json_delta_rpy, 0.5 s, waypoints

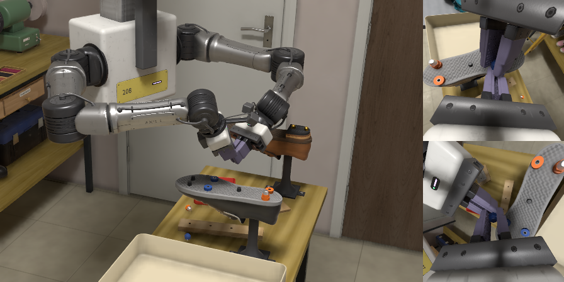R 574 -125 284, 1 57 -82, 77 -53 -36, 15. L 574 -98 262, 0 -82 -58, -100 0 0, 3. Base. Camera 1586 -1257 1004, -63 66 -42, 72 70 3

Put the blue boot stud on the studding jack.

{"right": {"position": {"x": 0.0, "y": -0.1, "z": 0.2}, "grip": 0.00}, "left": {"rotation": {"roll": 0.0, "pitch": 0.1, "yaw": 0.0}, "grip": 0.19}, "base": {"forward": 0.2, "left": 0.1, "turn_left": 0.0}}
